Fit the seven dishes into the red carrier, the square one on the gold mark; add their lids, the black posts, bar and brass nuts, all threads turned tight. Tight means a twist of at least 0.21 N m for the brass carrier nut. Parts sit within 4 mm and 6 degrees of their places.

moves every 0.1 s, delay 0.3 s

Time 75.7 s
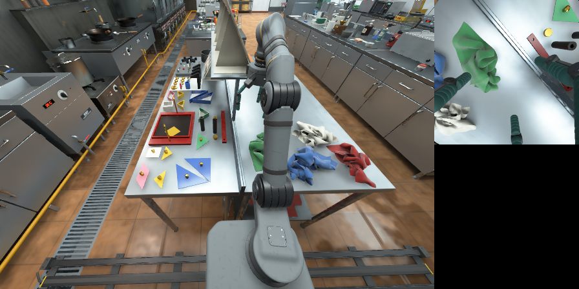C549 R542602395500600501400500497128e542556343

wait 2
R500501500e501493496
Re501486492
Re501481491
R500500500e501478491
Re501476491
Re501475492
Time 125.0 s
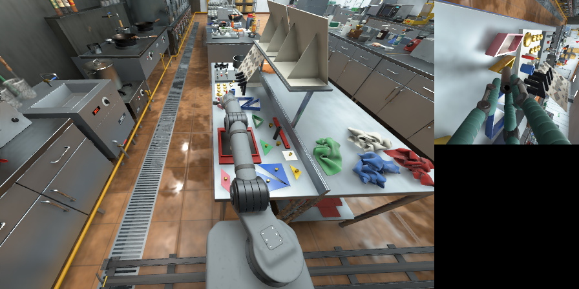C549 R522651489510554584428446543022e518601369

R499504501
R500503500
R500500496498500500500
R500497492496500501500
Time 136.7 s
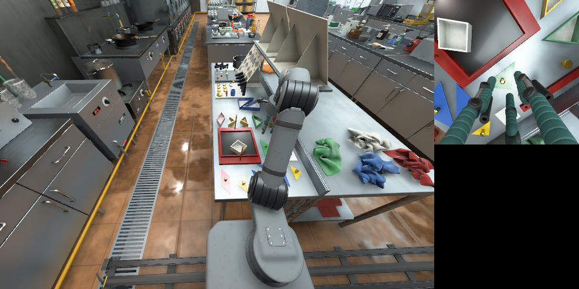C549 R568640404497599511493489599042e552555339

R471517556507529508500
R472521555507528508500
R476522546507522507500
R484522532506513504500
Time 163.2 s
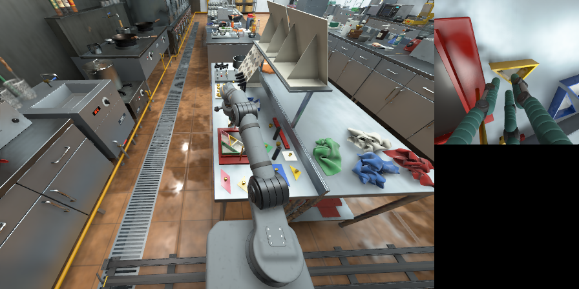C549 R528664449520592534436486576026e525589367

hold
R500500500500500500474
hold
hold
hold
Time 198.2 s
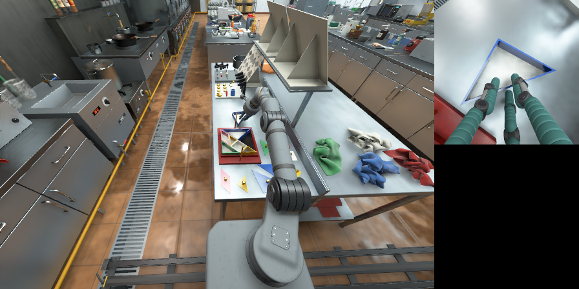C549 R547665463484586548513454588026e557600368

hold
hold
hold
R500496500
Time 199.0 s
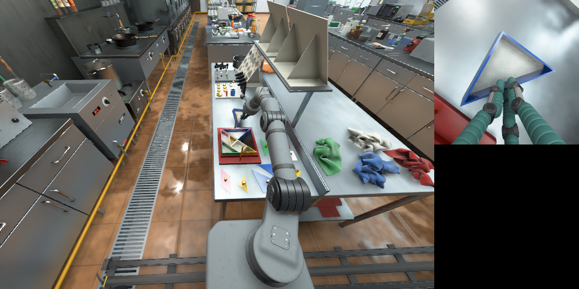C549 R546664462484586548513454588009e557599368

hold
hold
hold
hold
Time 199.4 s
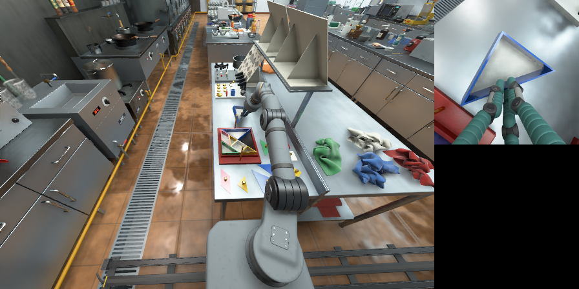C549 R546659462484586548513454588009e556597368

R504487496500499500500
R511475491500498498500
R522469478500494495500e518472483
R529473464499490492500e525465473
R532479453498487491500e527461464
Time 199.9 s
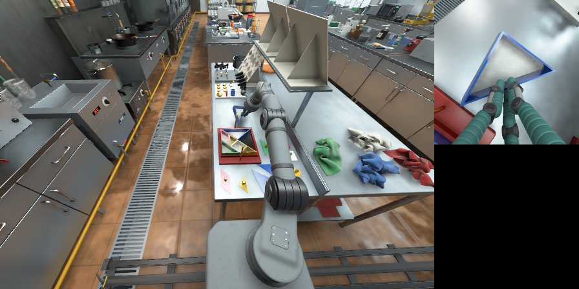C549 R547657462484586548513454588009e556595368

R527485446497485490500e522459459
R518492442497485489500e515461456
R510496440496485489500e509466455
R501500438496485490500
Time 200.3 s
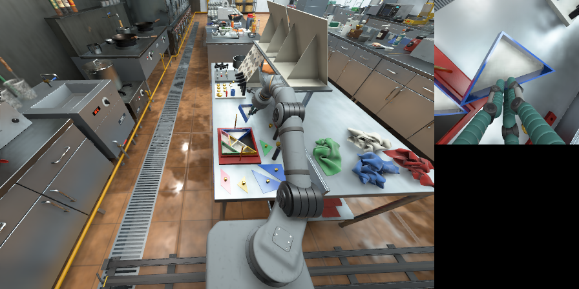C549 R558646449488588545496454589009e565581356

R492504439495485490500
R483509442495485490500
R479512448495486491500
R482515461496490494500
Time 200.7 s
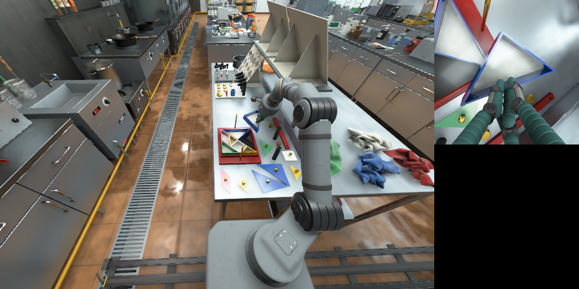C549 R563644424493591541470459586009e570565336

R488515476497495497500
R494511489
hold
hold
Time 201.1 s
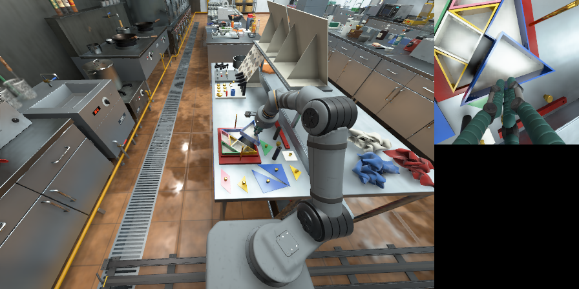C549 R556648403498594535449469580009e567558323

hold
R500501500
R500504500499500500500
R500510499
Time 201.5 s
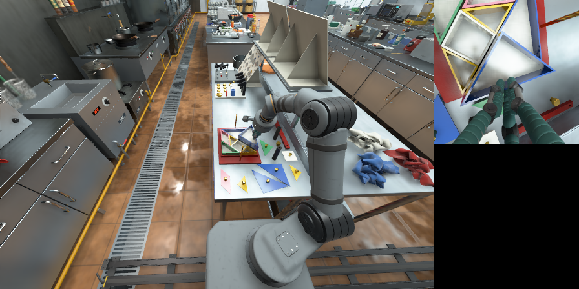C549 R554651400498594533448471580009e566558322

R500515500
R500517499
R500515500
R500512499
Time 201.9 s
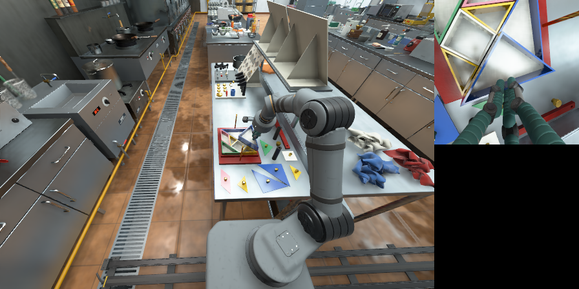C549 R554653400498595532448471580009e565559324

R500509499
R500505500
hold
hold
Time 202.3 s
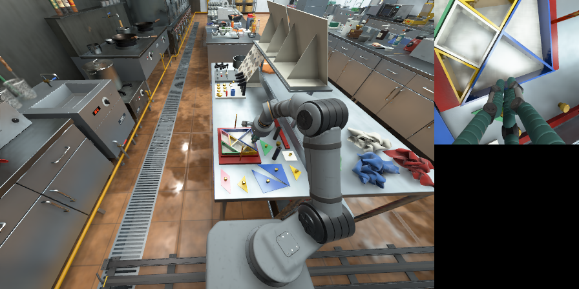C549 R554660400498595532448472580009e565561326

hold
R500500500500500500524
hold
hold
hold
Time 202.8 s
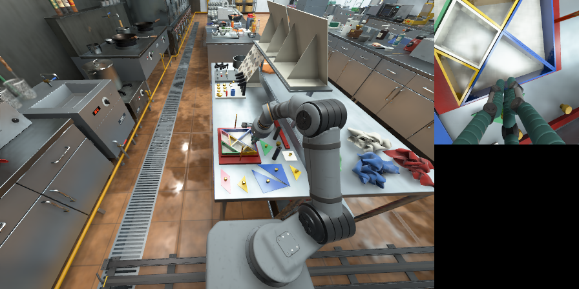C549 R554661400498595533448471580009e565562326

hold
hold
R500493497
R500479492
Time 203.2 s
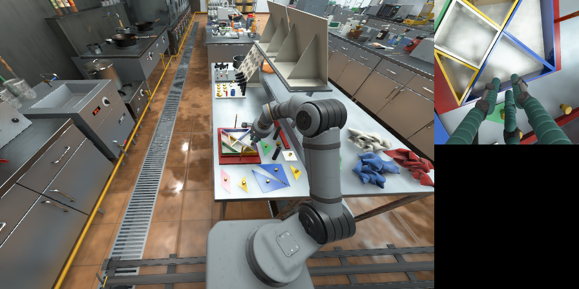C549 R554661400498594533448471580030e565562326

R501470480499497499500
R501470464496491497500
R499478450493481494500
R495489441492467490500
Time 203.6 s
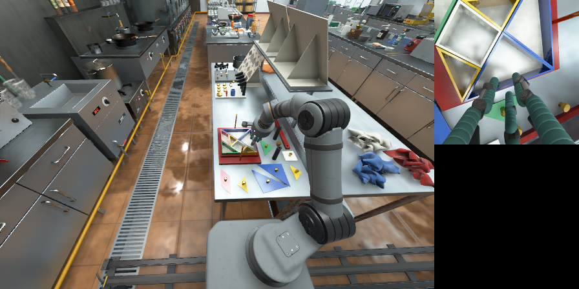C549 R554658398498594533448471580033e565559323

R489497438491457489500
R484500438490453490500
R479503440489452491500
R475506442489452492500
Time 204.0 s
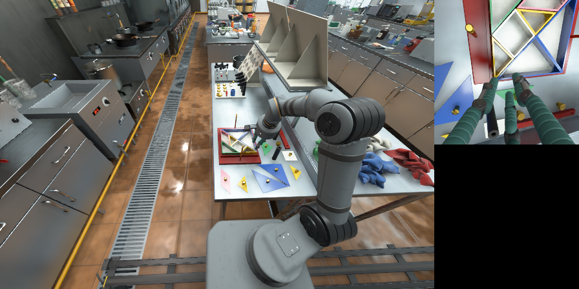C549 R553648379499597526425482564033e567551309

R471510445490453494500
R467514448490453496500
R471518458491461498500
R480520473493476500500e487506506
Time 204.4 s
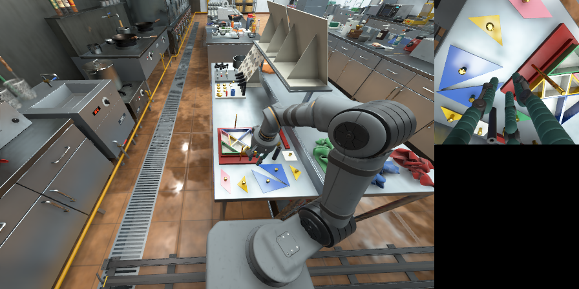C549 R545649354500599513400499502033e566546298

R489517485496489500500
R496508493498496501500
hold
hold
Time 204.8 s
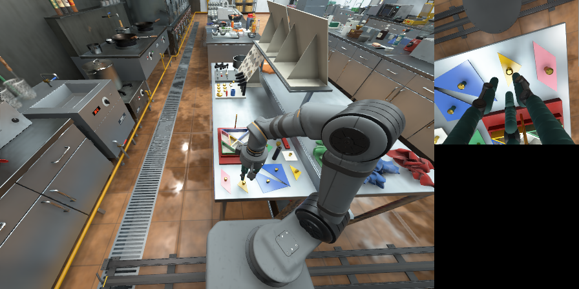C549 R533656336500600502414501450033e561546297

hold
R499505500
R498510500
R498515500
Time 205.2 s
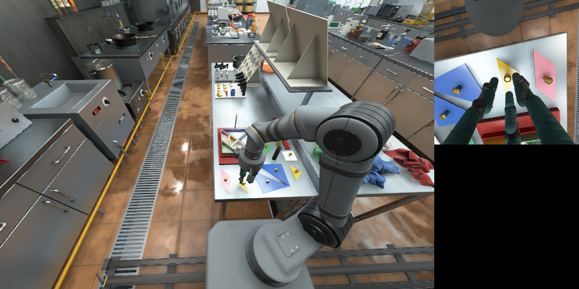C549 R532658335500600500416500447033e560547298

R499518500
R500516500
R500512500
hold
